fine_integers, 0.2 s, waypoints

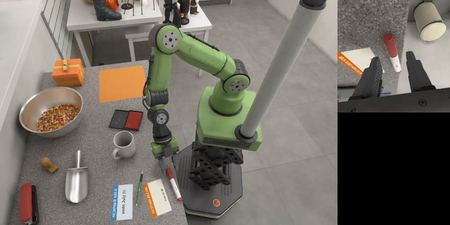R 225 319 48, -27 46 -84, -87 -50 0, 40. Camera 176 673 834, 9 -62 -78, -99 -16 0
22459,31880,4833,-24024,13886,6987,4011

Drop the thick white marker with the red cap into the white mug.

22277,32438,3712,-24022,13882,6993,4011
